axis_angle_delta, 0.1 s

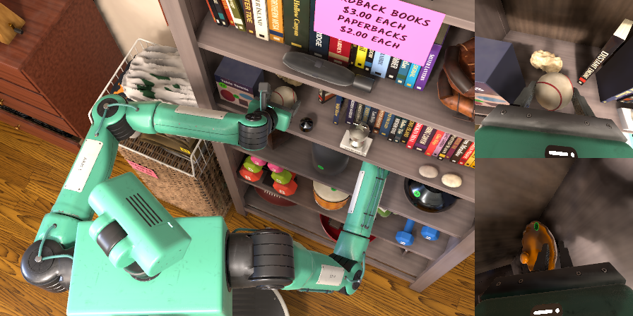R 589 -568 818, 72 2 -69, -61 -46 -65, 20. L 534 -300 1128, 74 -36 -57, -45 -90 -1, 71. Camera -176 -305 2335, 41 10 -91, -1 -99 -11

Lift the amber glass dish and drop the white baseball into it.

right position: 0.7 0.4 -1.0; rotation: 0.50 0.48 0.72 2.5
left position: 0.0 0.0 0.0; gripper: 6.2
